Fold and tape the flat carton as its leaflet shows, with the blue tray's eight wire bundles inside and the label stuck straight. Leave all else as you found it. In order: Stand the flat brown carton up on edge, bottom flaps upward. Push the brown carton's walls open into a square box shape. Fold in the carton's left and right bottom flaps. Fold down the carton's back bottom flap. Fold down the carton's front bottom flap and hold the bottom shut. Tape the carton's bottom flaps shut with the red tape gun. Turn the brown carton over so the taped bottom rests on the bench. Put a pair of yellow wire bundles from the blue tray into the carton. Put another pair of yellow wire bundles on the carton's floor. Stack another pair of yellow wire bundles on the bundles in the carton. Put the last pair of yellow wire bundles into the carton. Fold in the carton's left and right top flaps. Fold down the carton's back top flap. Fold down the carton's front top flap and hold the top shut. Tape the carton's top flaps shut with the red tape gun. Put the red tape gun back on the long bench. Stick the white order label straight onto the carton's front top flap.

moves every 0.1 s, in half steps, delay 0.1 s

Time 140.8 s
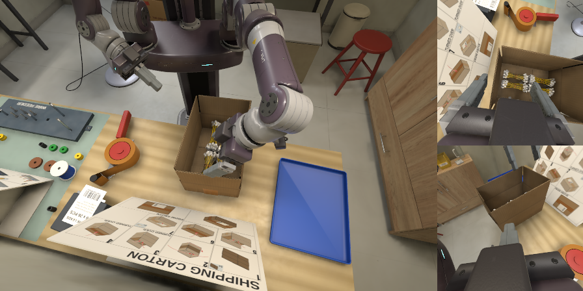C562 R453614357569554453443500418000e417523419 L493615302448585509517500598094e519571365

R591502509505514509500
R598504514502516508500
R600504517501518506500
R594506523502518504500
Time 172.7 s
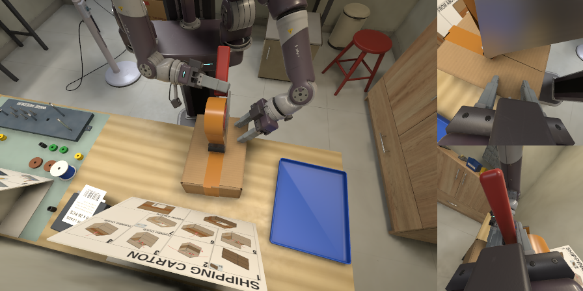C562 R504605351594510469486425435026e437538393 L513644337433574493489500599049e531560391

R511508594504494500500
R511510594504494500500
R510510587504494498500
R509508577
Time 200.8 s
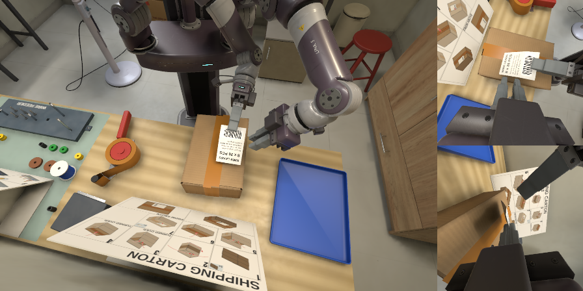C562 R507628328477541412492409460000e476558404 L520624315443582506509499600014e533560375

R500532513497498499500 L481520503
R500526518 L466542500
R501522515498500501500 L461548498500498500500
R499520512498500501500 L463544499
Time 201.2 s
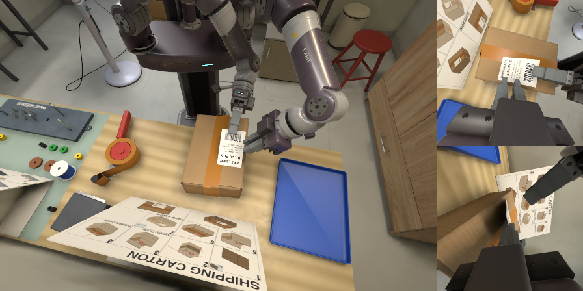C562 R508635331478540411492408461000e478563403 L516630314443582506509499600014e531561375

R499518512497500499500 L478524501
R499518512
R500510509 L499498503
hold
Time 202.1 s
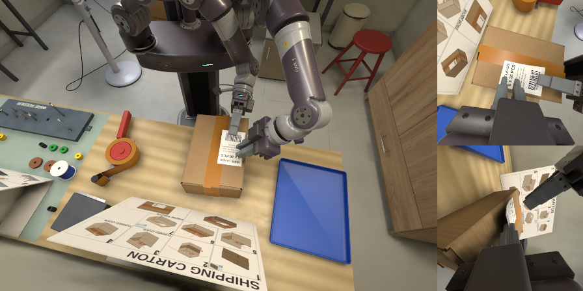C562 R508640333478539410493408462000e481566404 L512635314443582505508499600014e529563374

L462538505
L472534503
L485526501
R498498501498498501500 L495520503
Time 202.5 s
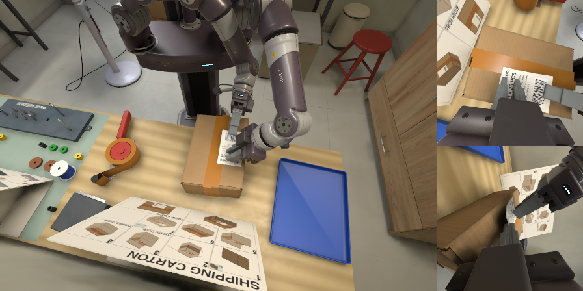C562 R508640333478539410493408462000e481566404 L505644315443582506508499600014e526565373

hold
R498498501500500500500
L499506503
hold
R499498503500500500516
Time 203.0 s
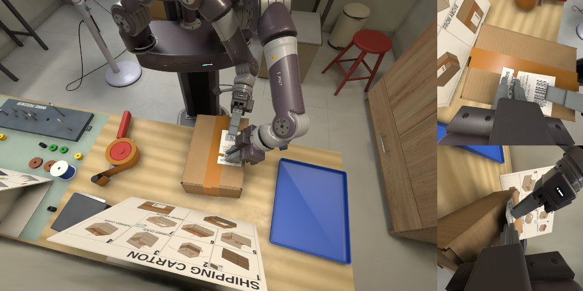C562 R508640333478538410493408462000e481566404 L505645315443582505508499600014e526566372

R498496501
R498492501
hold
R499496503
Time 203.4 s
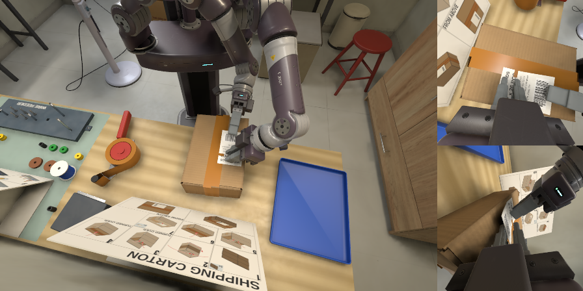C562 R508639333478538410493408462016e480566404 L505645315443582505508499600014e526566372

R500498509
R500498518
hold
R498498505
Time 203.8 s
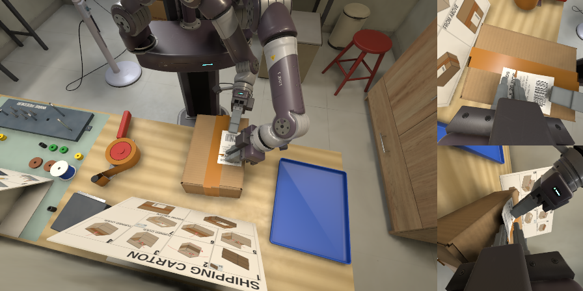C562 R509639335478538410493408462016e481566405 L505645315443582505508499600014e526566372

hold
R497498504
R498492522
R498498501500500500520 L498498501500500500500
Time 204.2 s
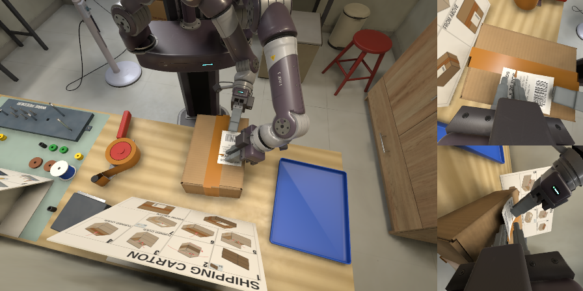C562 R508639336478538410493408462016e481565406 L505645315443582505508499600014e526566372

hold
hold
hold
hold
hold
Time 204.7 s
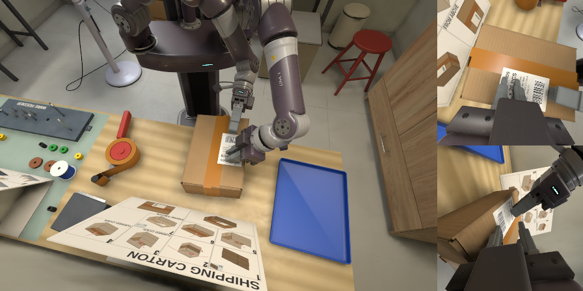C562 R509639335478538410493408463036e481565406 L505645315443582505508499600014e526566372

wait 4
R492476520500500500503
R480454535500500500513 L497496504
R448446539 L498486510
R411452538500500500511 L500476518
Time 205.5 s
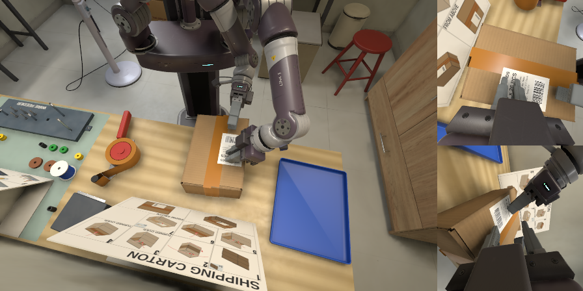C562 R507634339478538410493408462049e479560408 L505645315443582505508499600014e526566372

R396454539 L503482535
R395456537500502500506 L505494547
R412464531 L505504538
R433474524 L503512519
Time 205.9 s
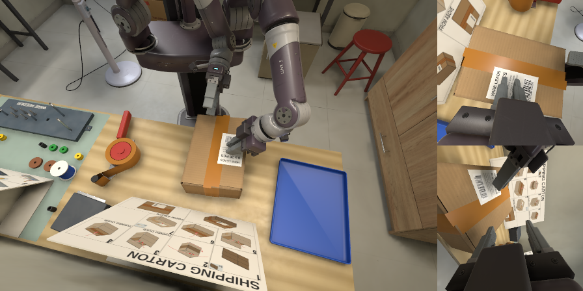C562 R486625347479538410493408462066e465545414 L505642321443582505508500600014e526560377

R463486511 L500514504
R486494503 L500510500
hold
L499500503
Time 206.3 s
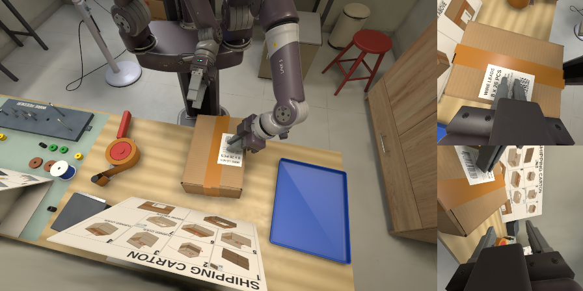C562 R478622349478538410493408462066e459541416 L506644323443582505508499600014e526561378

hold
hold
R498498501 L499486507
L500476518
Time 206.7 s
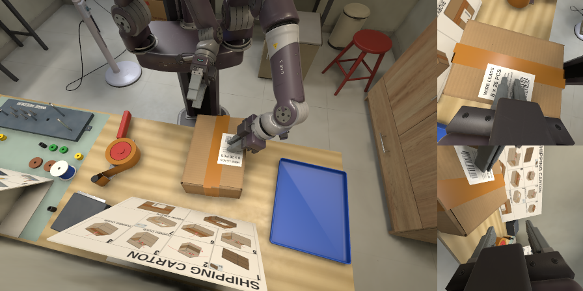C562 R478622350478538410493408462066e459541416 L506645324443582505508499600014e526561378

L504482537
L506494549
L505504538
L500510518
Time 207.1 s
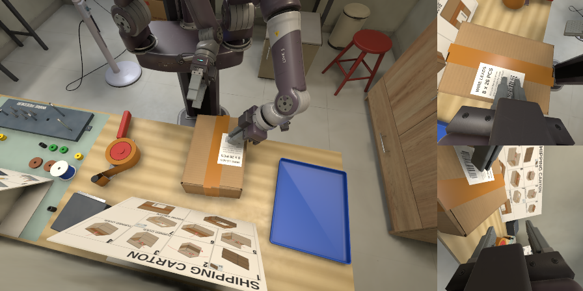C562 R478621350478538410493408462066e459541416 L507642330443582505508500600014e526555383

L498512505
L498510501
L498504501
L499500503
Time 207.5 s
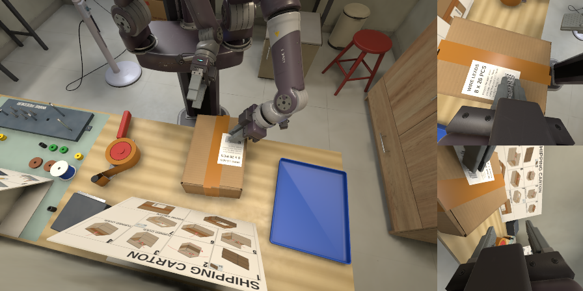C562 R478622349478538410493408462066e459541416 L507644332443582505508499600014e527556383

hold
hold
L498502501
L498506501
hold
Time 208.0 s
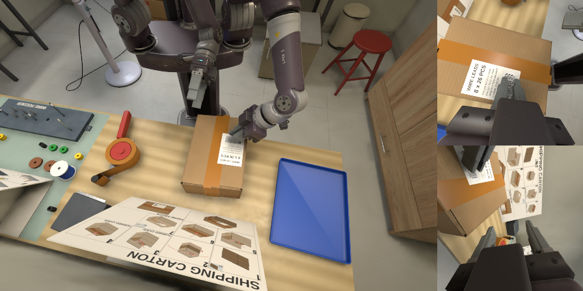C562 R478621350478538410493408462066e459541416 L508645332443582505508499600014e527556383

hold
hold
L496492497
L496482488
L492482468
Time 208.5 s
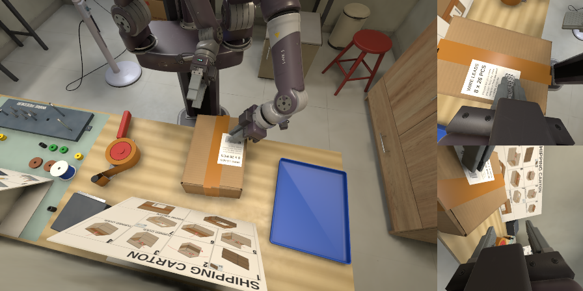C562 R478622350478538410493408462066e459541416 L507644332443582505508499600014e527556383

L489494454
L492504464
L496510484
L498512496
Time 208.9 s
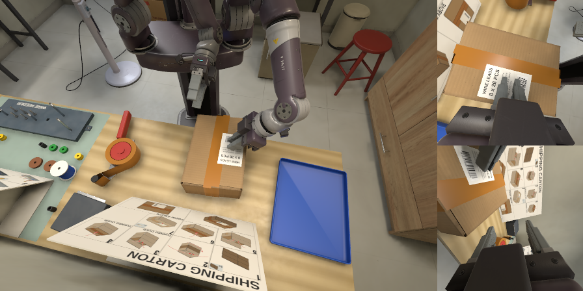C562 R478622349478538410493408462066e459541416 L506643324443582506508499600014e526559378

L498510501
hold
L497504504
hold
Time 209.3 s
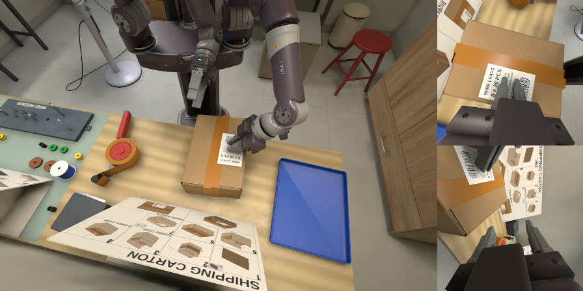C562 R478621350478538410493408463066e459541416 L506645323443582505508499600014e526561377

hold
L499480503500500500511
L504452503500500500530
L522428499
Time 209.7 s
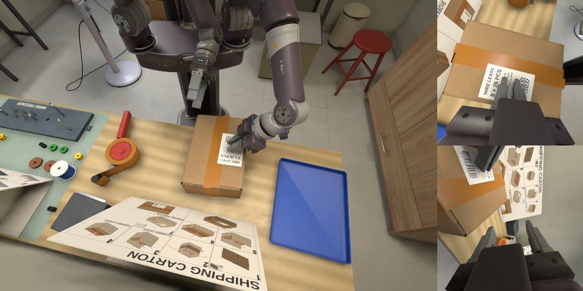C562 R478622350478538410493408462066e459541416 L506643324443582505508499600016e526560378

L542422498500500500517
L555422493
L559432491502500499508
L553446492
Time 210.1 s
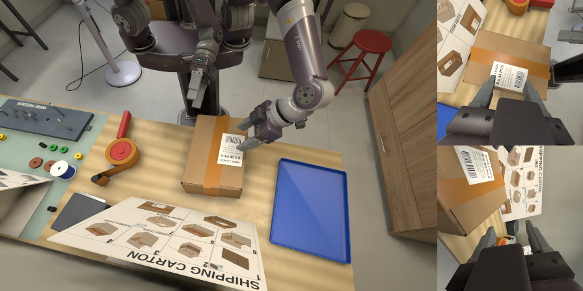C562 R478621350478538410493408463066e459541416 L515627322443582505508500600062e530554381

L537460496
L518478500
hold
hold
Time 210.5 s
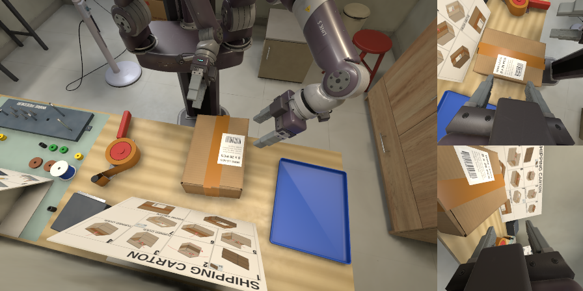C562 R478622350478538410493408462066e459541416 L523619321443582505508499600070e533553381

hold
hold
hold
hold
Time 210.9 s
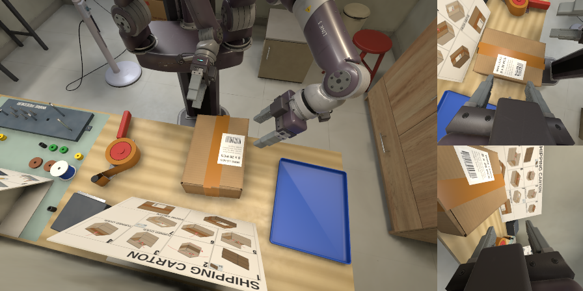C562 R478622350478538410493408462066e459541416 L523619321443582505508499600070e533554380

hold
hold
hold
hold
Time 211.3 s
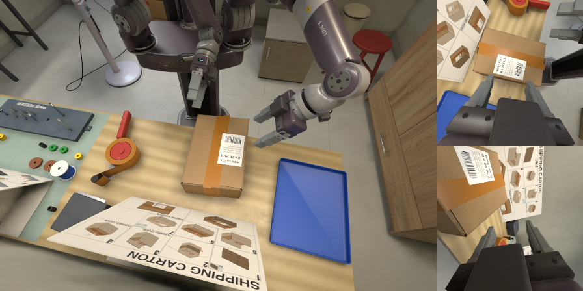C562 R478622350478538410493408462066e459541416 L523619321443582505508499600070e533554380

done
